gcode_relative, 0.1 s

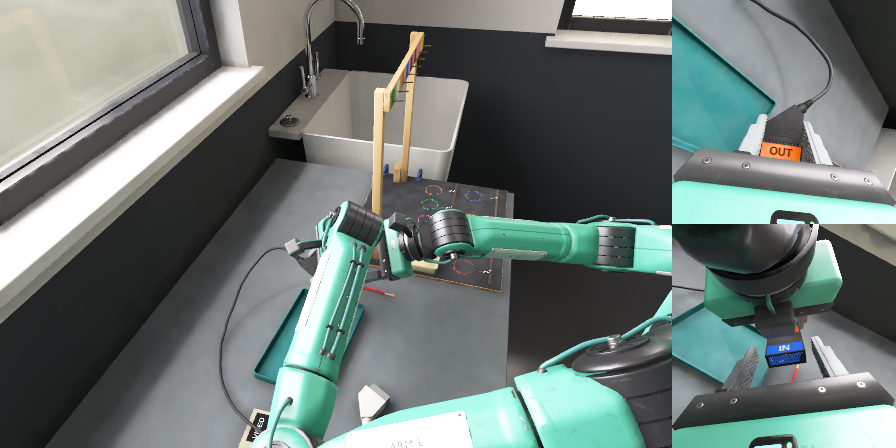R 560 387 918, 44 78 -44, 86 -22 47, 72. L 590 450 897, 50 23 -83, 86 -23 45, 46. Camera -38 613 1549, 73 -25 -64, -35 -94 -4

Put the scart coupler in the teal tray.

T1 G91 G1 X1.9 Y3.1 Z-1.8
T2 G91 G1 X0.0 Y0.0 Z0.0 A0.0 B0.0 C0.0 S35.9
